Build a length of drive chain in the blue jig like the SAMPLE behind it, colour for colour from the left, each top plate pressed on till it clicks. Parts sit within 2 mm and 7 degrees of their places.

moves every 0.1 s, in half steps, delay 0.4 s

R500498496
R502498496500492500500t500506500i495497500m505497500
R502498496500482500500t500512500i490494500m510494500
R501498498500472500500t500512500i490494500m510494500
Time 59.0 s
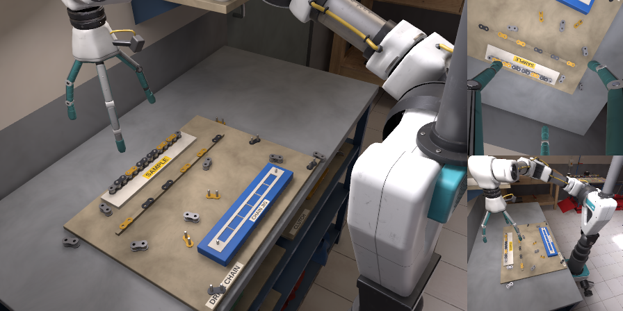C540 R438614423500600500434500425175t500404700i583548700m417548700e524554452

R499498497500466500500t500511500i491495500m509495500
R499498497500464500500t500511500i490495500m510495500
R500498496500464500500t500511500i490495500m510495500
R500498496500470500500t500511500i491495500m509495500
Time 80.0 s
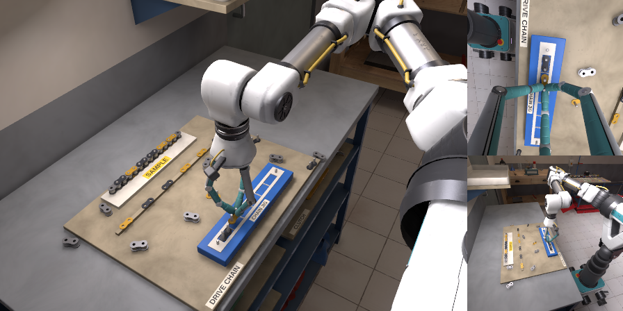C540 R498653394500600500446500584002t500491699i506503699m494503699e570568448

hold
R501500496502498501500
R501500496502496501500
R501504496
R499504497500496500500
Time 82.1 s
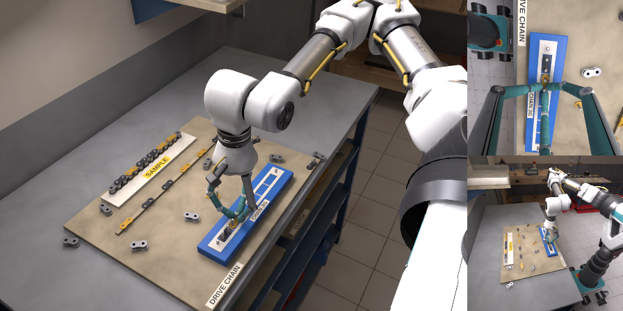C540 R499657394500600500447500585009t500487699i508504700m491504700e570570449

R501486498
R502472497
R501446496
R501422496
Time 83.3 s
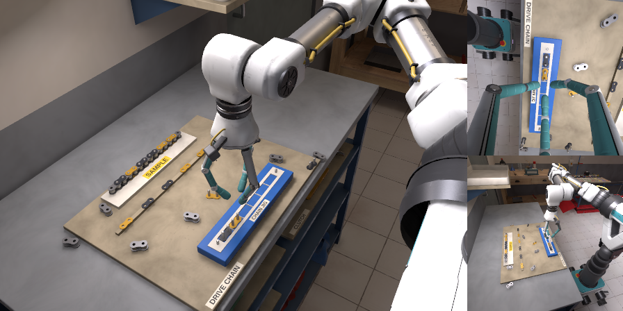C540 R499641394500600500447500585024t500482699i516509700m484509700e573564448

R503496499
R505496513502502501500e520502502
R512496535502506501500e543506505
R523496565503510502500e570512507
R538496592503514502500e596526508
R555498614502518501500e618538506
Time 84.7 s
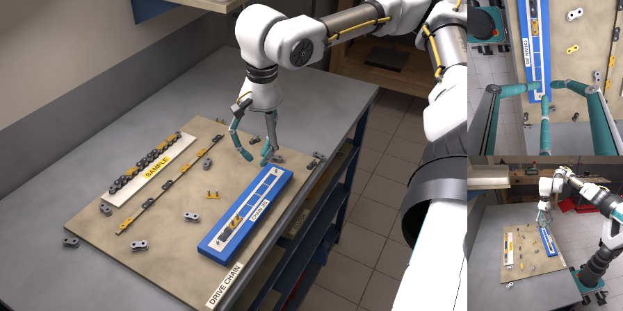C540 R513641423499600501461499592024t500482699i516509700m484509700e602571448

R511500505501502498500
hold
hold
hold
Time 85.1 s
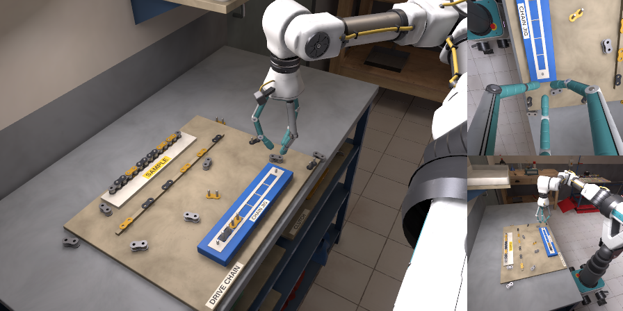C540 R525644434499600500468500595024t500482699i516509700m484509700e616579445

R512504501
R527512507
R553528515
R576540521
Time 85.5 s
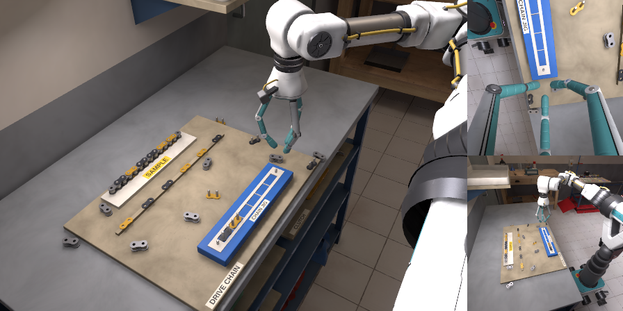C540 R527644436500600500469500595024t500482699i516509700m484509700e617580444

R592550525
R596552527e596572442
R582544522
R562534516
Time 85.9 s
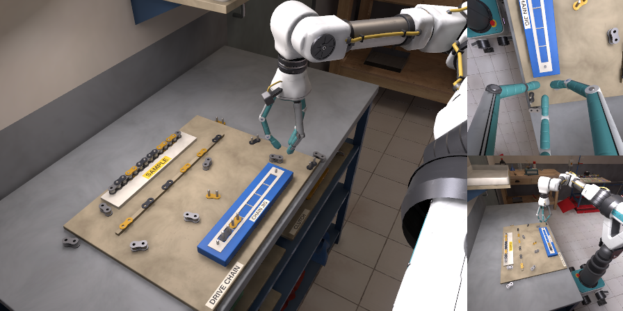C540 R530646437500600500469500595024t500482699i516509700m484509700e621583443

R536518508
R518508503
R506502499501502498500
hold
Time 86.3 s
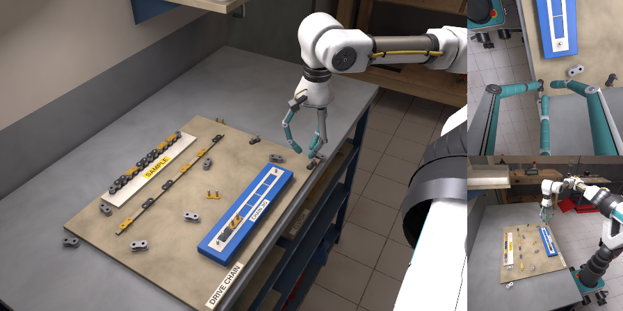C540 R544654441500600500469500595024t500482699i516509700m484509700e635593435

hold
hold
R501506498t500502501i497499500m503498500
R501518498500502500500t500504501i495498500m505497500
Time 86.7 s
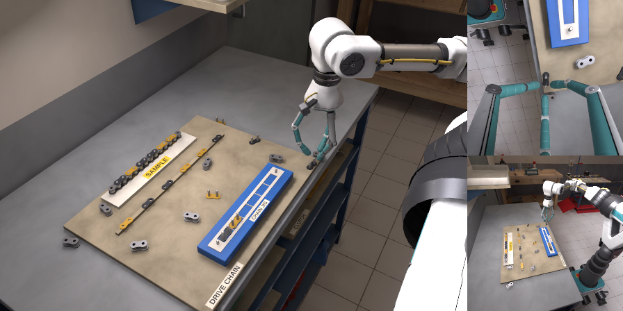C540 R549657443500600500469500595024t500482699i516509700m484509700e639596432

R501524498t500505500i495497500m505497500
R499524497t500507500i495497500m505497500
R499518497t500507500i495497500m505497500
R499512497t500506500i495497500m505497500
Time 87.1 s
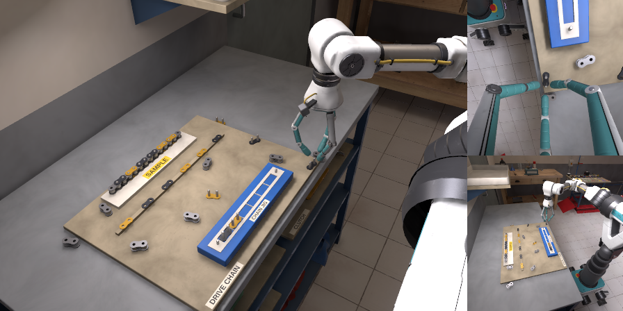C540 R549657443500600500469500595023t500482699i515509700m485509700e639596433

Rt500506500i495497500m505497500
Rt500502499i499499499m502499499
Rt500505498i495497497m506497497
Rt500504498
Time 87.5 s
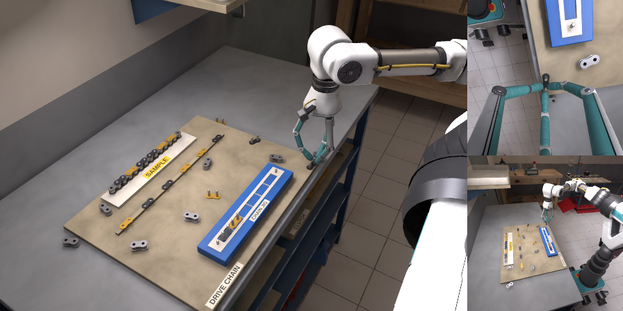C540 R549661443500600500470500595010t500489700i510506700m490505700e639596432

hold
Ri495498499
hold
hold
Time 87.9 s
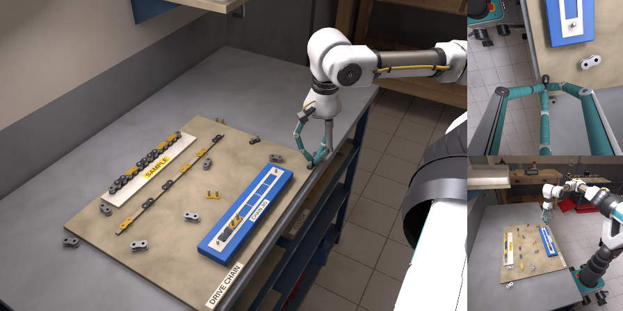C540 R549662443500600500470500595003t500493700i507504700m493504700e639596432

hold
Re507496497
Re508486498
hold
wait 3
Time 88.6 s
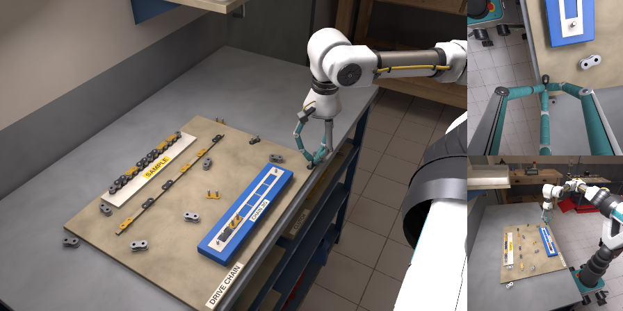C540 R549662443500600500470500596002t500493700i507504700m493503700e640596432

hold
hold
Ri495497498m505498498
hold
